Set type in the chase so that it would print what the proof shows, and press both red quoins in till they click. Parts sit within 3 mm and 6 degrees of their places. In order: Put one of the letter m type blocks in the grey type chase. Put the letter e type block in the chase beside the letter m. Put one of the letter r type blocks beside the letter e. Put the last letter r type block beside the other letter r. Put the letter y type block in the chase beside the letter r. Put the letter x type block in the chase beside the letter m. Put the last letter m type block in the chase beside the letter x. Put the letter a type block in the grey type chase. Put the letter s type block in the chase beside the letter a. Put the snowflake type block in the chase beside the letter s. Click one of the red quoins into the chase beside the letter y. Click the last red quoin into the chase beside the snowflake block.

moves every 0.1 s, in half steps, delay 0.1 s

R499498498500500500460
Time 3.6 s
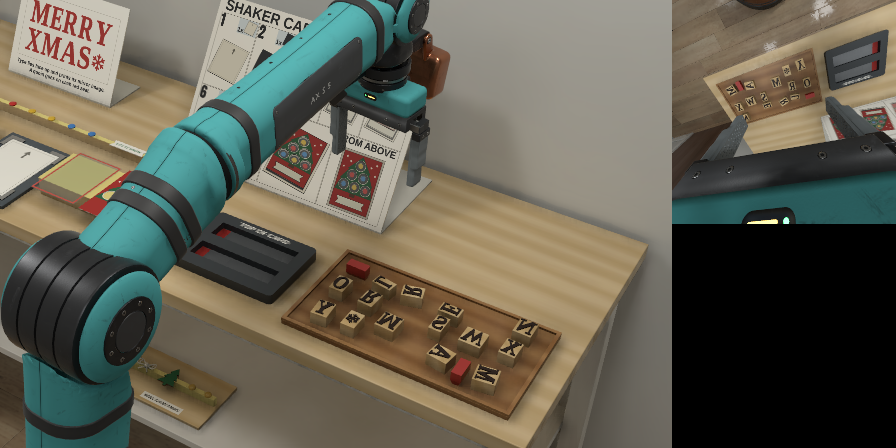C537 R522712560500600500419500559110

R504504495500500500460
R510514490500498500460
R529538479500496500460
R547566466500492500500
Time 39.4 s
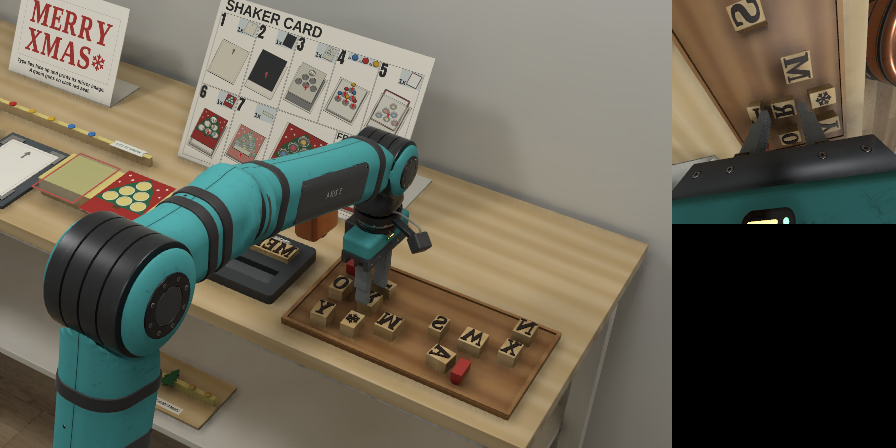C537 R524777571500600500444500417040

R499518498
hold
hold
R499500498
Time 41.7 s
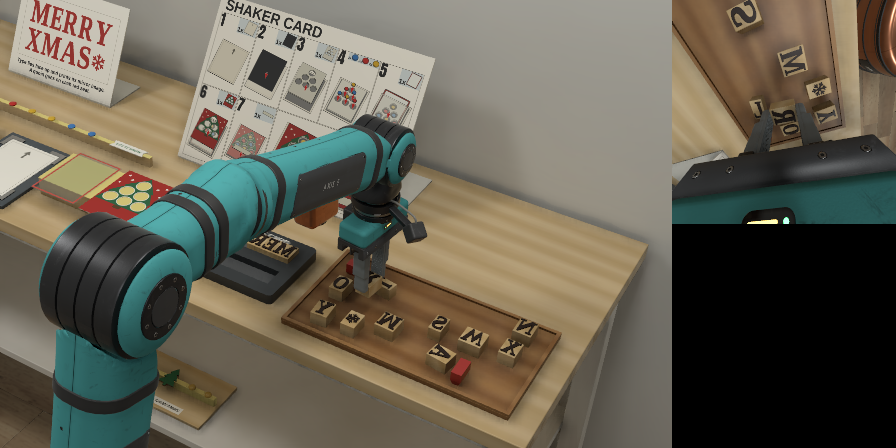C537 R522770573500600500435500424033

R442490544503604497500
R437494547503612497500
R434496548502616497500
R433496549502618496500
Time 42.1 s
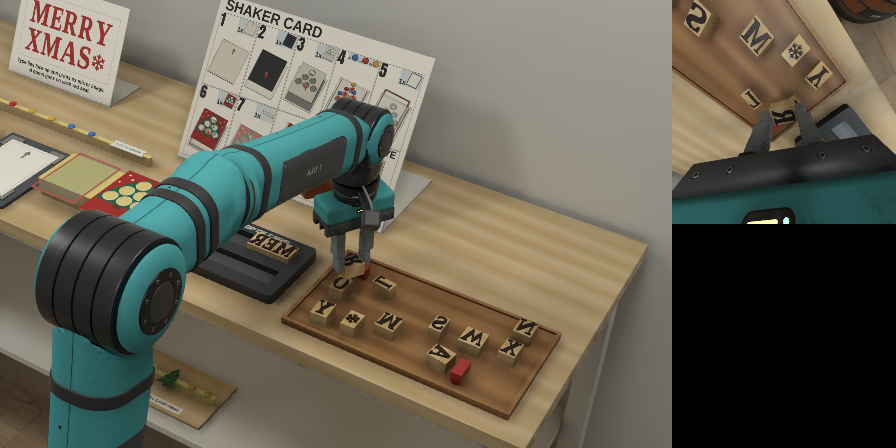C537 R514768580502600500406502467033

R433498548501620496500
R432498549500620496500
R432498547500620498500
R433496549500620498500
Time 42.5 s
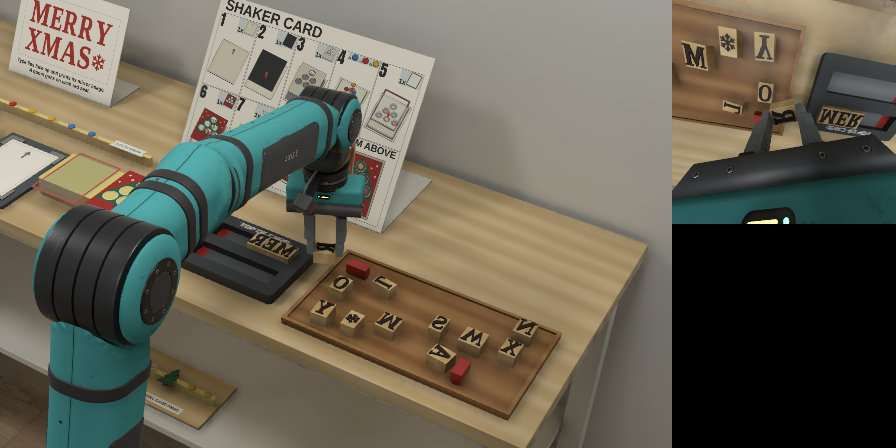C537 R505768586503600499402503521033

R431496550499620498500
R431498549499620498500
R431498548499618498500
R433498547499618499500
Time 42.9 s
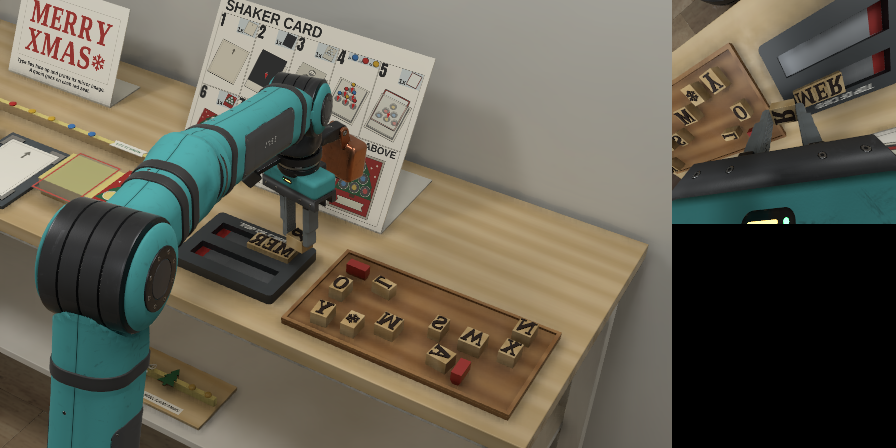C537 R494768595503600496439505579033

R432498549496618499500
R432500548496620500500
R433506547496616501500
R436516545498610502500
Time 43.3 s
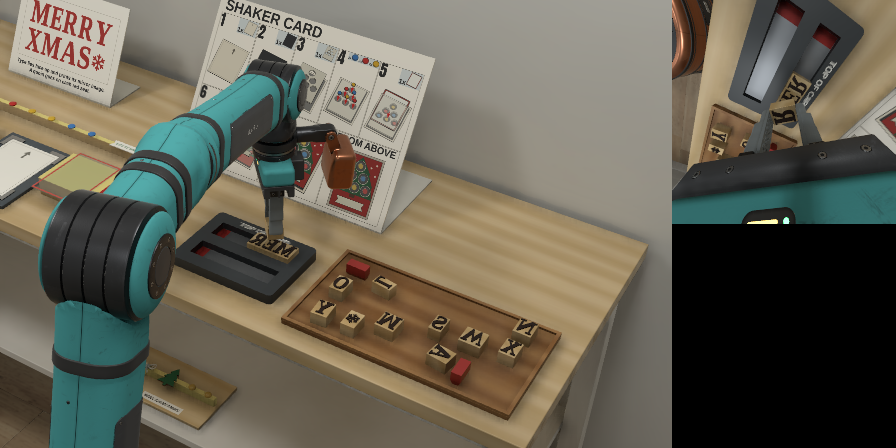C537 R484768603500600493496507600033

R445524538498594502500
R458528528498574500500
R472524517498548501500
R484516509500526500500
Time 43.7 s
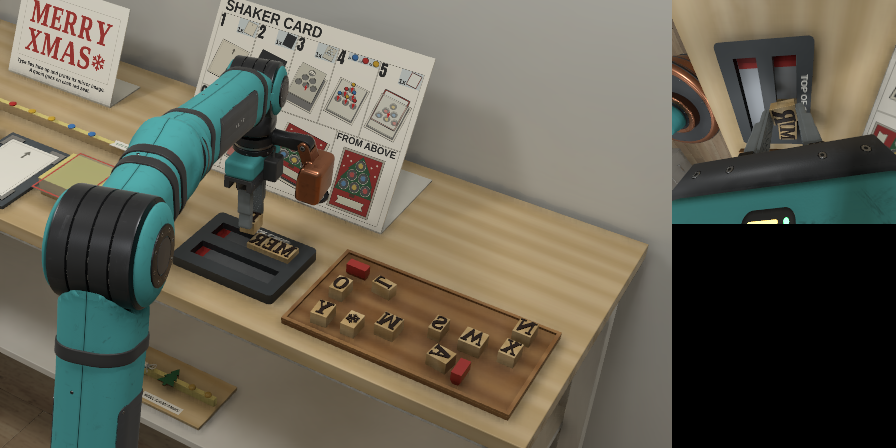C537 R476772608497600493539508592033

hold
R500500500501506502500
hold
R502498499500502500500
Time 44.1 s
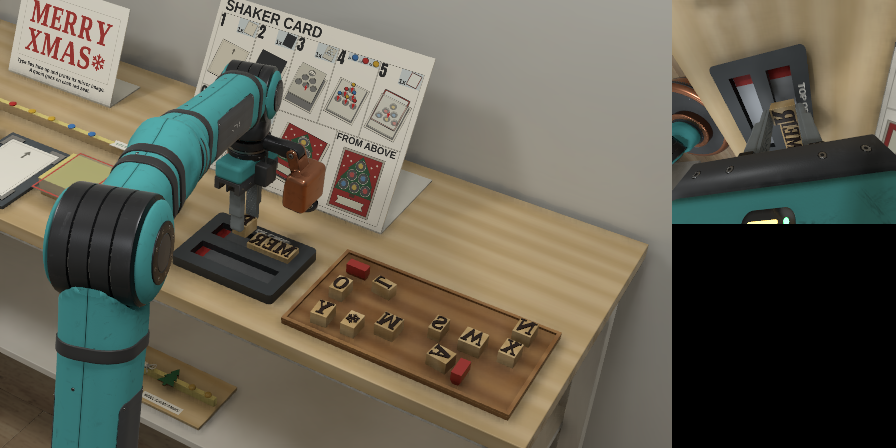C537 R474774610496600493550508586033

hold
hold
R500508496
R500518496
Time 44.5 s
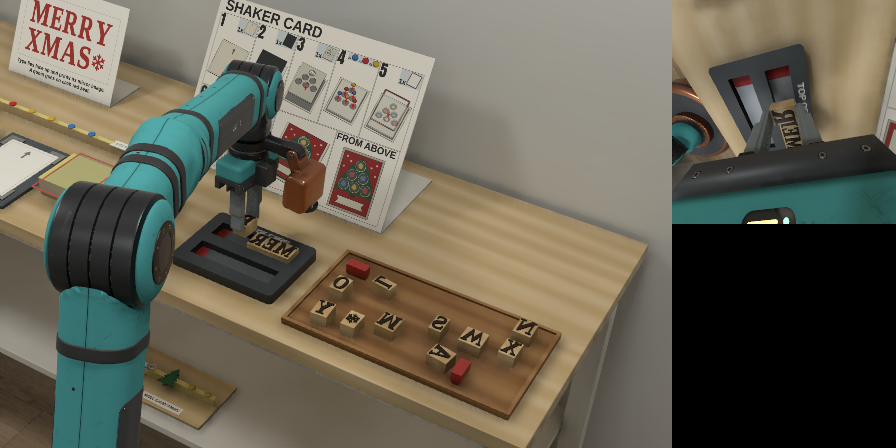C537 R474774610496600493550508586033

R500522496
R501520497
R502514499
R503510501502500499500
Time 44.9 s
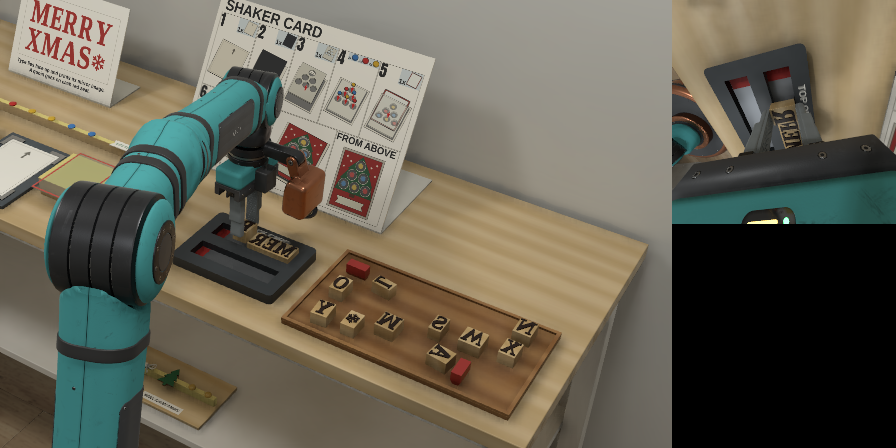C537 R474777609496600493550508586033

R504508500507500496500
R502510496512500493500
R502512496512500493500
R503514494510500494500
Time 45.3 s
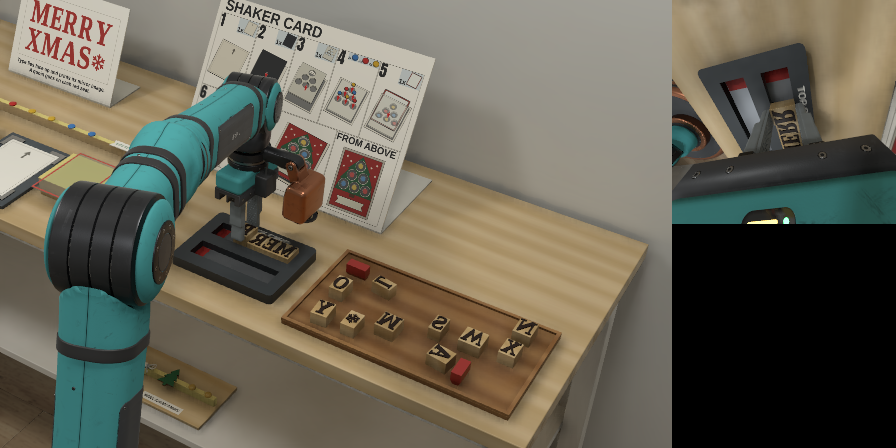C537 R475779610498600496550504586033

R504510495507500496500
R504506495
hold
hold
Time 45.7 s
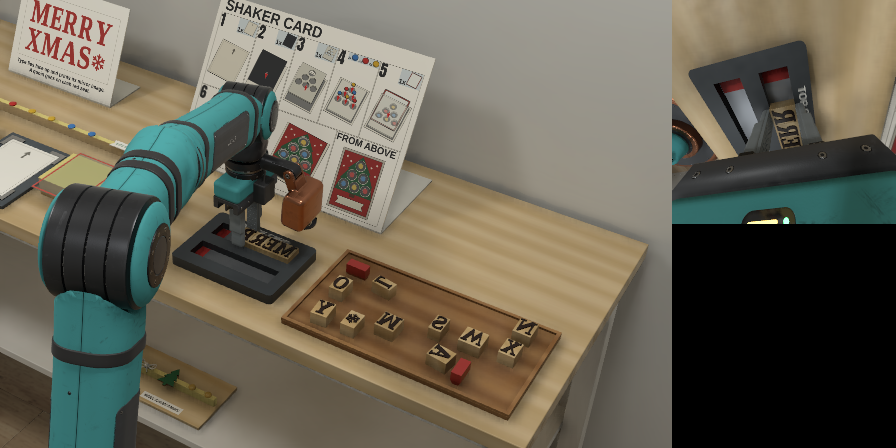C537 R475781609500600500550500586033

hold
R502500496500500500515
R502500496500500500512
hold
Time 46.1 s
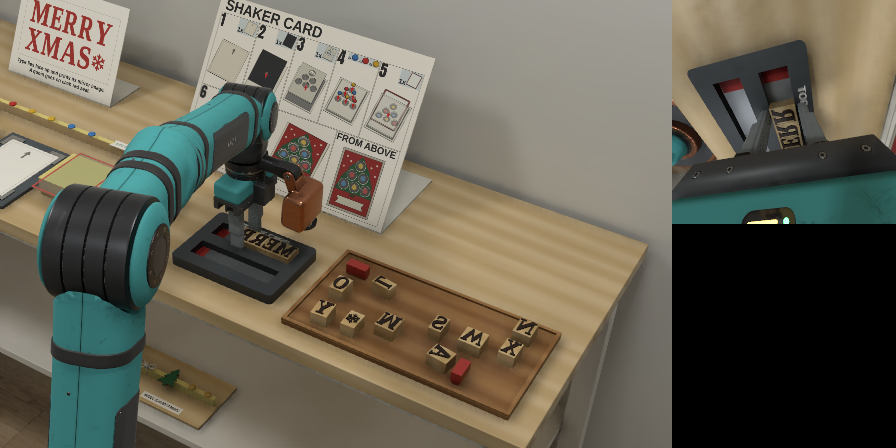C537 R475781609500600500551500586046

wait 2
R501486497
R501474497
R505456493
R510446482
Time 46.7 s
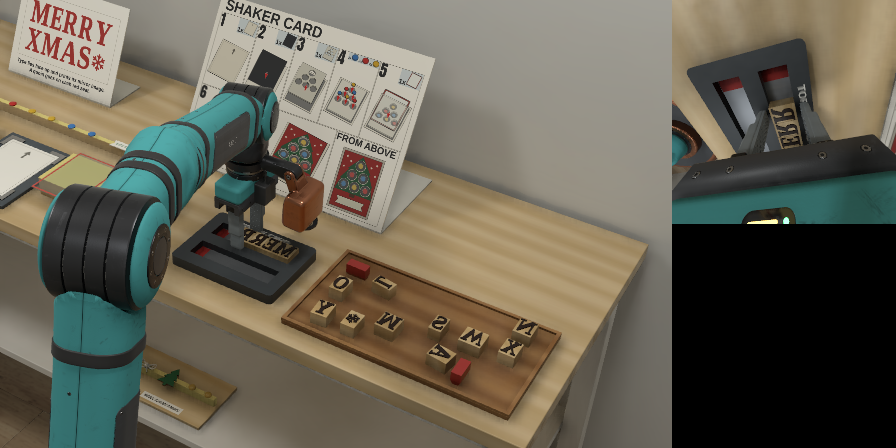C537 R475780609500600500551500586045

R526444462500498500500
R543450435
R566464406500496500500
R582480381500494500500
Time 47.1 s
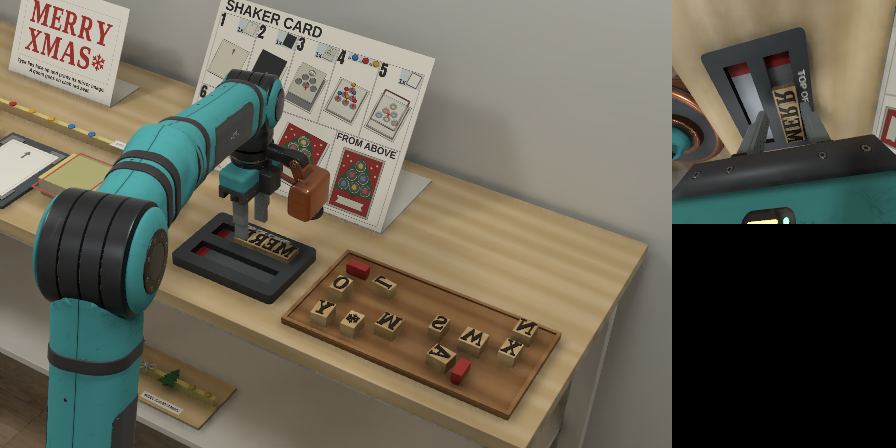C537 R478773605500600500550500587045

R594490366500494500500
R597498358500494500500
R597504360499494498500
R592512366499494498500
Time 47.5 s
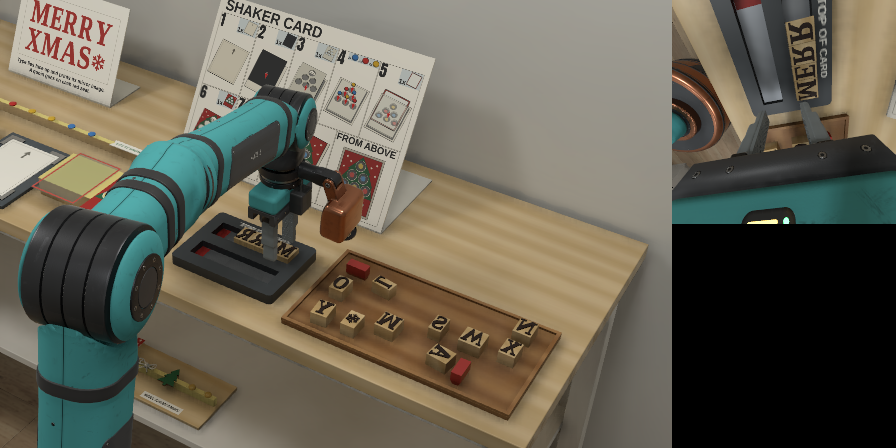C537 R493771584499600500547500588045

R578518386499494498500
R561522410
R540518442499496498500
R523512466
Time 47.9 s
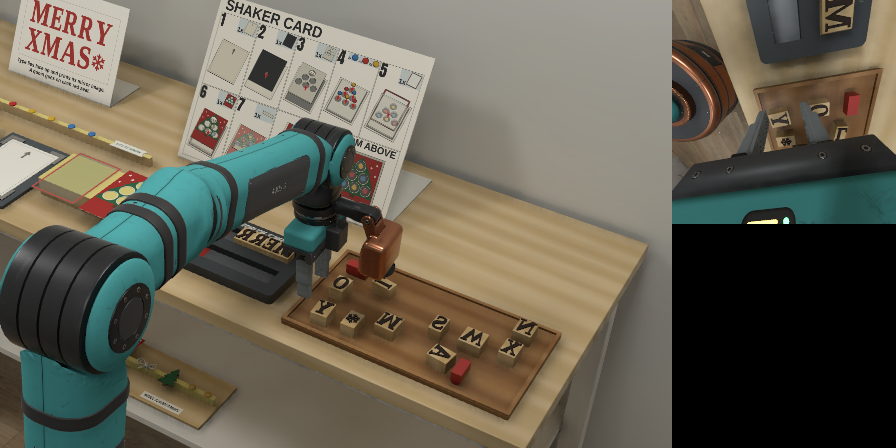C537 R504774568500600500545500589045

hold
hold
hold
hold
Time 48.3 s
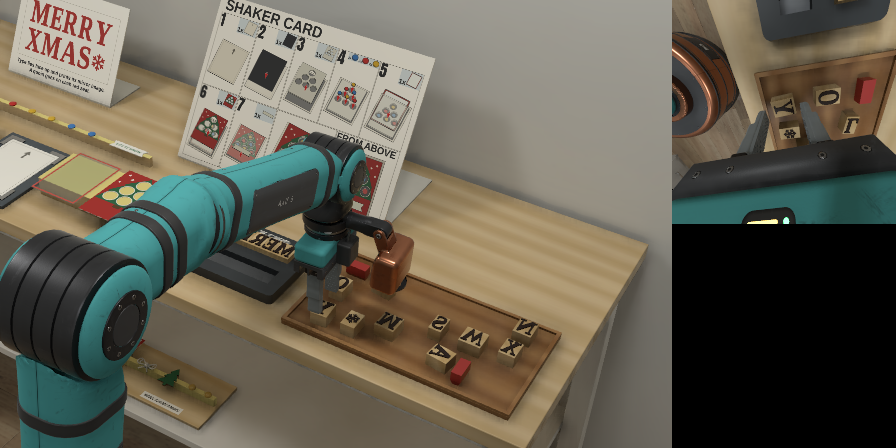C537 R506775565500600500544500590045

R499506498
R499514498
R499524498
R499528498
R499524498
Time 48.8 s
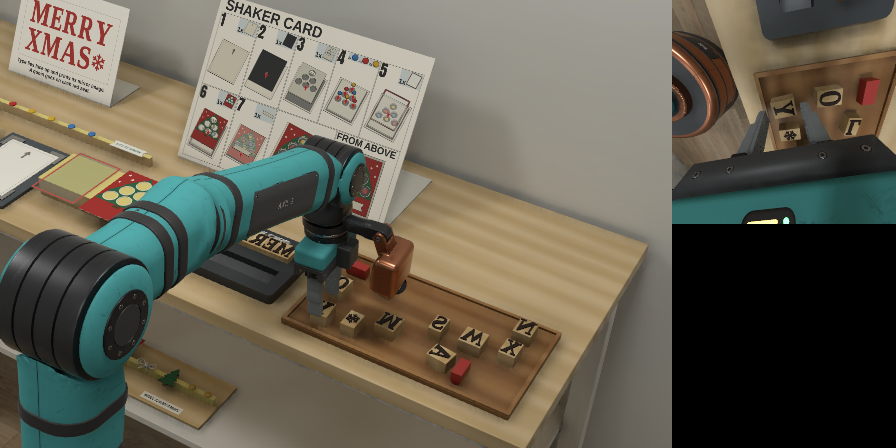C537 R507777565500600500544500590045

R499518498
R499510498
hold
hold
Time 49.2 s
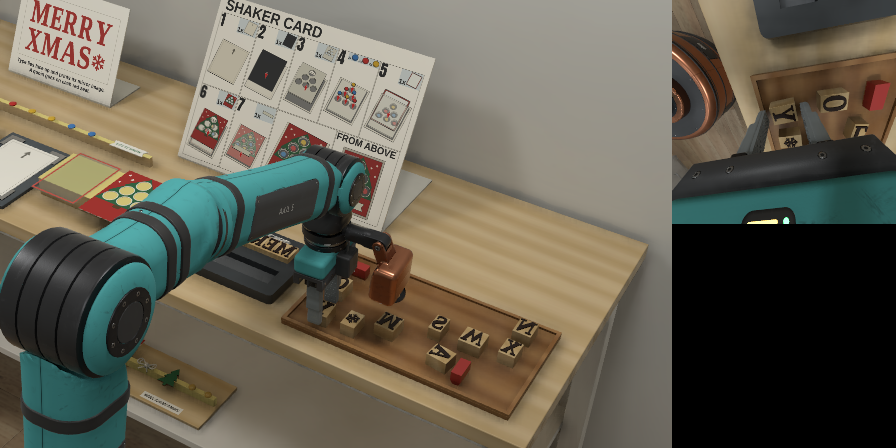C537 R506781565500600500544500590045

hold
R501498497500500500479
hold
hold
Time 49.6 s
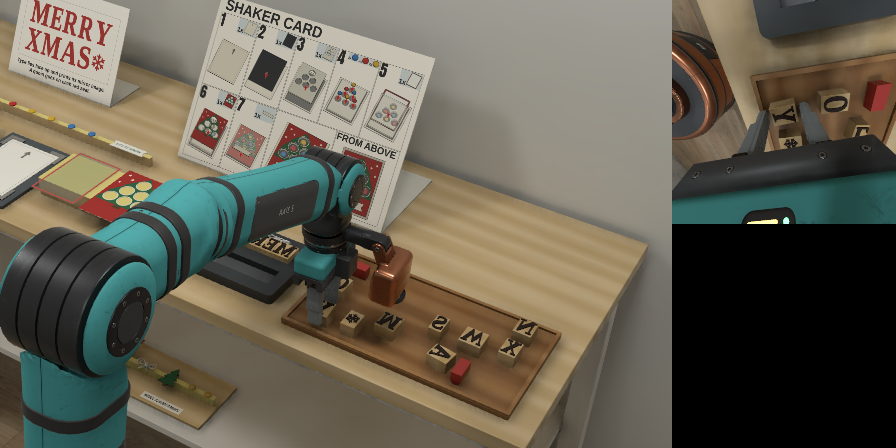C537 R507781565500600500544500590033

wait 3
R499486498
R499470498
R496450502
R492438506
